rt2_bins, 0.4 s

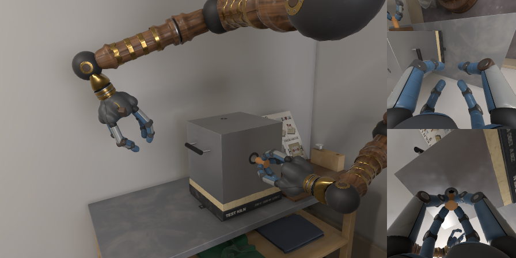R 474 -22 225, 100 -3 -1, 3 96 -27, 26, tips 0 -23 178, 23 -1 178, 0 22 178, -23 0 178. L 662 374 347, 2 -45 -89, -67 65 -35, 53, tips 0 36 179, 36 0 179, 0 -36 179, -36 0 179. Base. Camera -170 613 600, 85 -46 -26, -49 -87 -5

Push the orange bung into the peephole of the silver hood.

0 130 127 128 128 128 128 240 128 128 128 128 128 128 128 128 128 128 128 128 128 128 128 128 128 128 186 128 128 128 128 128 128 128 128 128 128 128 128 128 128 128
